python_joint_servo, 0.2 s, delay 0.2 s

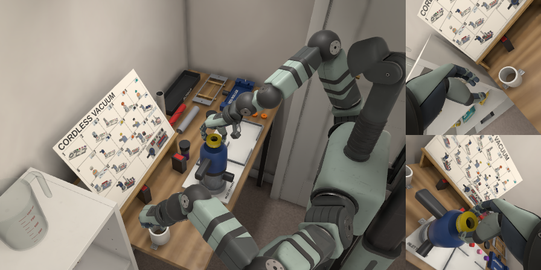R joints 153 1 57 105 52 -17 12, 473 10 261, 0 0 -100, 100 0 0, 46, tips 13 10 104, 20 68 105, 5 69 105, -8 35 47. L joints 147 61 44 108 60 -1 -47, 512 341 200, -1 -1 -100, -100 0 1, 26, tips 13 -20 105, 20 -58 106, 6 -58 105, -9 -34 55. Torso joints 612. Base. Camera 174 751 1092, 29 -64 -71, -91 -41 0
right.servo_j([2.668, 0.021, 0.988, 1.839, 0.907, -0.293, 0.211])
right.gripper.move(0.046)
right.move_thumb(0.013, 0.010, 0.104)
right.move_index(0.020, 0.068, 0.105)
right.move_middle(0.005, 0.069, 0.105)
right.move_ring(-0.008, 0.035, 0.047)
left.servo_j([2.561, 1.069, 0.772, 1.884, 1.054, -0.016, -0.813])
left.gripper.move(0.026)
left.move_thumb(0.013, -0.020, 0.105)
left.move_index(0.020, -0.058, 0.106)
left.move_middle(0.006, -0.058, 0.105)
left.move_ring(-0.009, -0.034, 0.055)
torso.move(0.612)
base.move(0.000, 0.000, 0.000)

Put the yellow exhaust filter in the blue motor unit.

right.servo_j([2.634, 0.012, 0.977, 1.876, 0.894, -0.233, 0.247])
right.gripper.move(0.031)
right.move_thumb(0.013, 0.021, 0.103)
right.move_index(0.019, 0.062, 0.105)
right.move_middle(0.005, 0.063, 0.104)
